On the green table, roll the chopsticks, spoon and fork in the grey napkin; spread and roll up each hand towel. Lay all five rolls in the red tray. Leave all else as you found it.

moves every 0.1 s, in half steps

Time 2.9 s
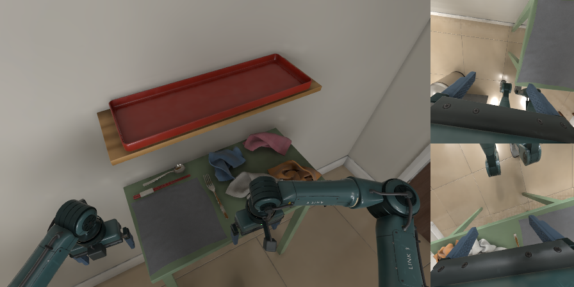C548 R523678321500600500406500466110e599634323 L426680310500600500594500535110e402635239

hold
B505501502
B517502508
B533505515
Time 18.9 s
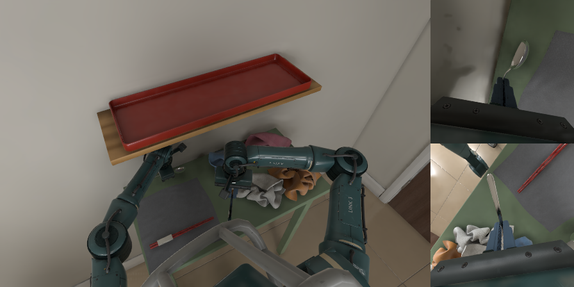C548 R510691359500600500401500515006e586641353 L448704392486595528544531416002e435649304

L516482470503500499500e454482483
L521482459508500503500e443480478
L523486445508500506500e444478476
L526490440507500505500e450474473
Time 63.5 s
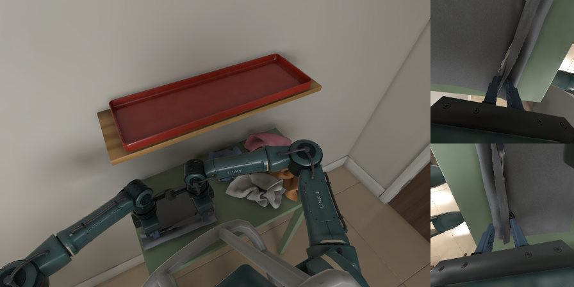C548 R485703348505599490456511589034e557637357 L448707335504599490544490411014e399643281

L500500500
L500500500498500499497
L499500502487500494500
L498500503476500489497
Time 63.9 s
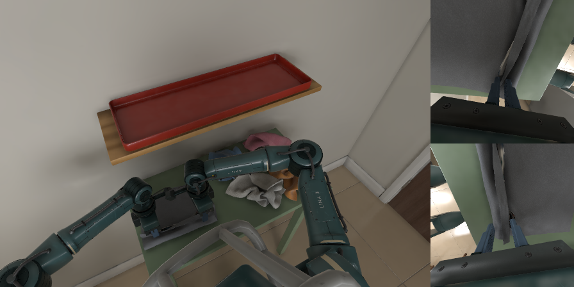C548 R485702348505599490456511589034e557637357 L447707335507598484544483412006e400644282

L497502505471500485500
L498502503470500484497
L499502504470500484500
L498500506470500484500
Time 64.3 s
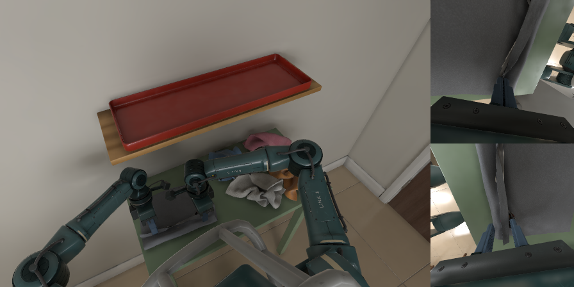C548 R485703348505599490456511589034e557637357 L447707336517592465541461417002e405648287

L497500505470500487500
L498500503472500488500
L499500502482500490506
hold
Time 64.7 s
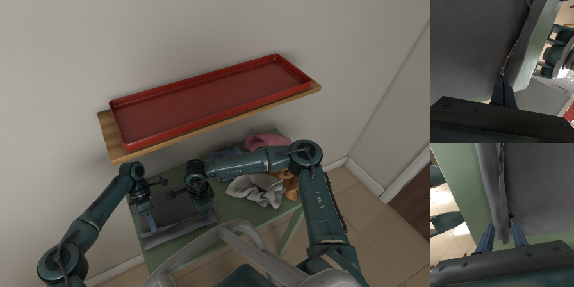C548 R485703348505599490456511589034e557637357 L447707337526582448536442427002e412653293

hold
hold
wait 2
R499504502
R498506503
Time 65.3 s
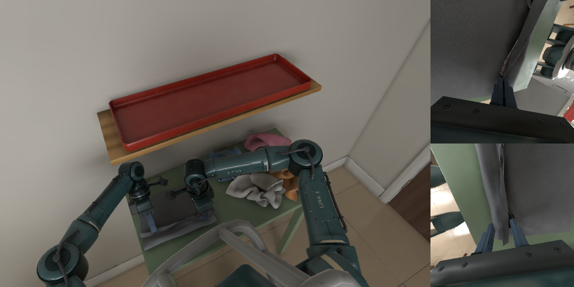C548 R485703348505599490456511589034e557637357 L447707337526582449536443426002e412653293

R498508503
R498508503
R497506508
R495502511
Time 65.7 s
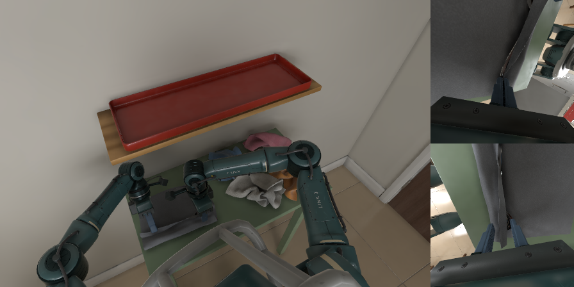C548 R484704349505599490456511589034e557638357 L447707337526582449536443426002e412653293

R494502513
R493500514
R494498515e494492498
R494498513497500501500 Le502492504
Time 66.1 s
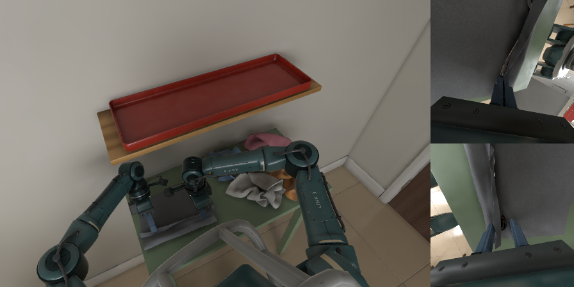C548 R483704352505599490456511589034e555638357 L447707337526582449536443426002e412653293

R494496513496500499500
R495496511495500497500
hold
R499500502
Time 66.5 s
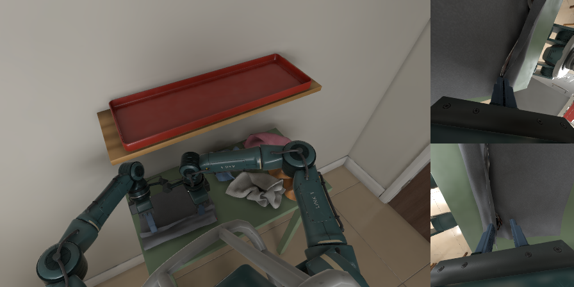C548 R482704354506599487457514589034e553638356 L447707337525582449536443426002e412652293

hold
hold
R502500497500500500496
R503502495
R503502495
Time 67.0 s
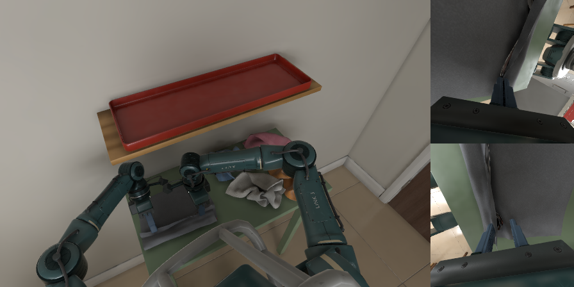C548 R482704353506599487457514589034e554638357 L447707337526582449536443426002e412652293

R503502492
R503500492
R505500493500500500496
R505500493
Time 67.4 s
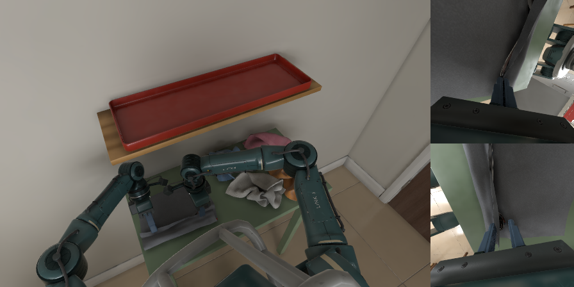C548 R483704352506599487457514589027e554638357 L447707337526582449536443426002e412652293

R502500494500500500496
R501500496
R501500498500500500496
R500500500
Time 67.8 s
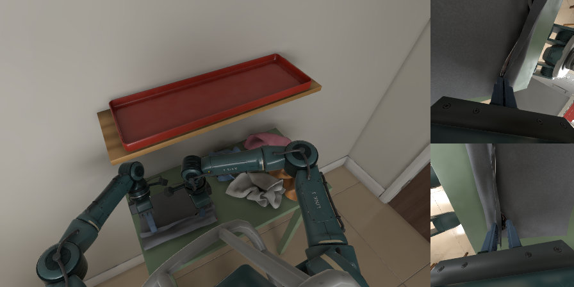C548 R483704351506599487457514589019e555638357 L447707337526582449536443426002e412652293

R500500500500500500496
hold
R500500500500500500496
hold
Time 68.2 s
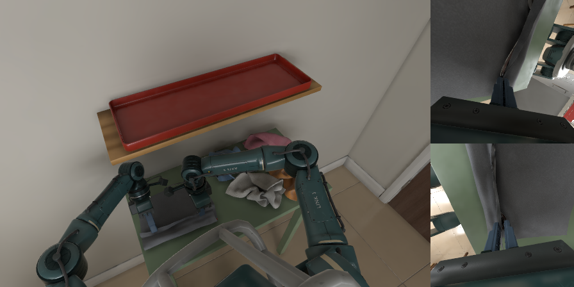C548 R483704351506599487457514589011e555638357 L447707337526582449536443426002e412652293

R500500500500500500497
hold
R500500500498500499497
R500498500489500495500 L501496498
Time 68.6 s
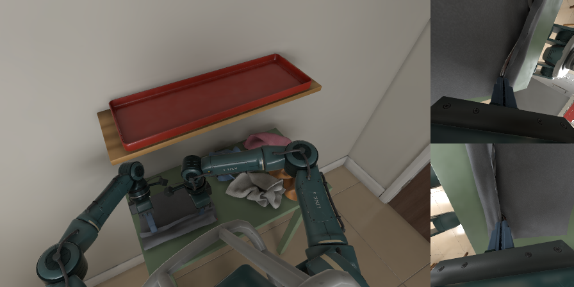C548 R483704351506599487457514589002e555638357 L447707337526582449536443426002e412652293

R499494502476500489500 L501492498497500501500
R499492502470500484500 L501488498496500499500
R499492502467500485500 L503488499497500498500
R498490499469500486506 L503488499497500498500
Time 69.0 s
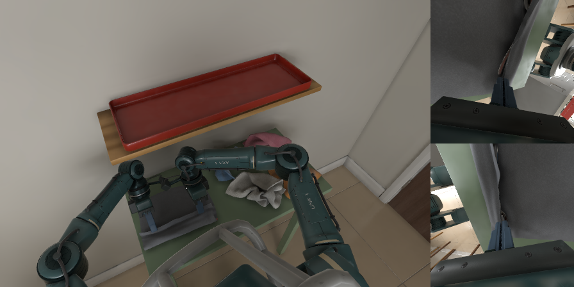C548 R483703351516593467459536584002e548642356 L447705336526581447536441428002e413651293

R498492499469500486500 L501488498497500498500
R499492502470500484500 L501488498497500498500
R499494502470500484500 L500490500497500498500
R498498506481500489500 L498498506
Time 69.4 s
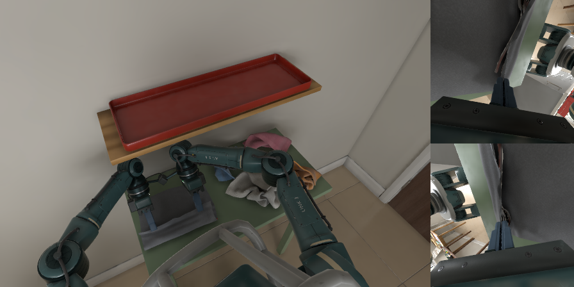C548 R483701351526581447465559573002e539647355 L447702336527579445535439429002e413651294

R495506511 L495506511498500499500
R494510515498500499500 L494510513496500499500
R493510514 L493512514
R494512513498500499500 L494514513
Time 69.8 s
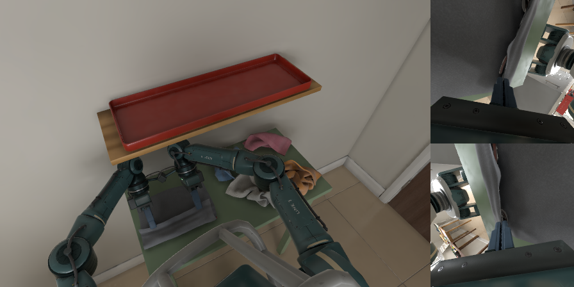C548 R481702354527578444466563570002e534649353 L446704339528578443534437430002e417653296

R496514509 L495514507
R497516508 L497514505
R495514507 L497514505
R497508505 L498510503
